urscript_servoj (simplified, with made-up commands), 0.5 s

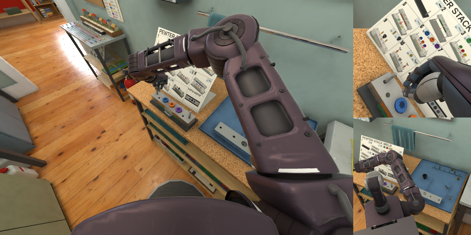R joints 109 -3 -120 79 77 -76 111, 566 69 125, 3 -2 -100, 90 -44 4, 1, tips 13 33 105, 20 47 106, 5 48 105, -9 35 49, -18 35 44. Torso joints 599. Base. Camera 123 -2 509, 57 -2 -82, -3 -100 0
servoj([1.9003, -0.0599, -2.0882, 1.3752, 1.3378, -1.3266, 1.9380])
rq_move(251)
set_thumb([0.013, 0.033, 0.105])
set_index([0.020, 0.047, 0.106])
set_middle([0.005, 0.048, 0.105])
set_ring([-0.009, 0.035, 0.049])
set_little([-0.018, 0.035, 0.044])
set_torso([0.599])
set_base([0.000, 0.000, 0.0000])

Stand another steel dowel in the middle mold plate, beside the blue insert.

servoj([1.7126, -0.0578, -1.9860, 1.3185, 1.1376, -1.3935, 1.9345])
rq_move(255)
set_thumb([0.013, 0.041, 0.101])
set_index([0.019, 0.042, 0.104])
set_middle([0.006, 0.044, 0.103])
set_ring([-0.009, 0.035, 0.048])
set_little([-0.018, 0.034, 0.044])
set_torso([0.600])
set_base([0.000, 0.000, 0.0003])
